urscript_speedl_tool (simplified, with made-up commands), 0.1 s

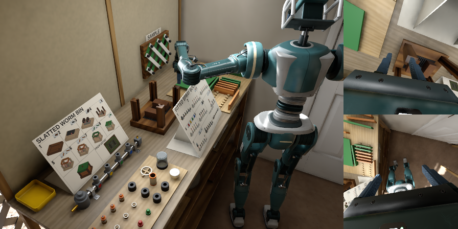R 729 503 1550, 0 100 0, 100 0 -7, 110. L 44 777 1405, -1 100 1, -31 0 -95, 48. Base. Camera 1835, -1 59 80, 100 1 0

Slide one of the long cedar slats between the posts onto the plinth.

right: speedl(in_tool([0.000, 0.000, 0.000, 0.00, 0.00, 0.00]), a=5)
right: rq_move(0)
left: speedl(in_tool([0.106, -0.176, -0.007, 0.02, 0.07, -0.68]), a=5)
left: rq_move(209)
set_base([0.000, 0.000, 0.00])
